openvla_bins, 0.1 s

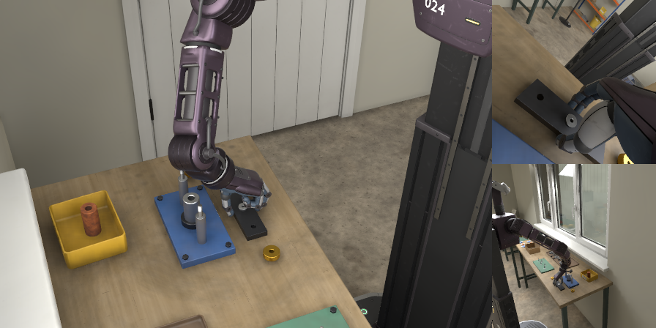R -5 82 1319, 0 76 65, 93 -25 28, 39, tips 12 13 104, 20 65 106, 6 65 105, -8 34 55, -18 33 50. Base. Camera 939, 0 -76 -65

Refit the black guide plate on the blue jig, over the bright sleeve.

128 128 128 128 128 128 69 129 135 126 127 126 127 127 127 127 128 128 128 128 128 128 128 128 128
